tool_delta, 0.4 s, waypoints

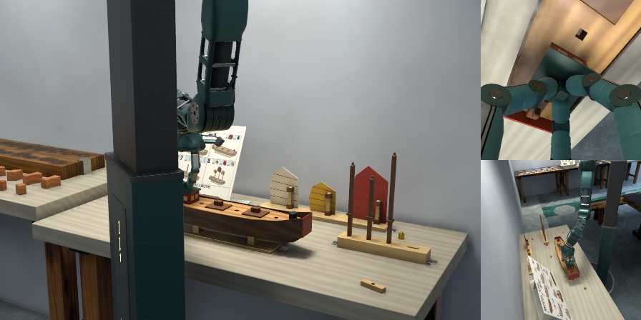R -152 492 1754, -3 100 -6, -48 -7 -87, 11, tips 0 -12 151, 13 7 152, -13 7 152. Base. Camera 1377, 0 24 97, 100 0 0

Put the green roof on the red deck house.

R500500500500500500502t500499500i501501500m499501500 B500500500
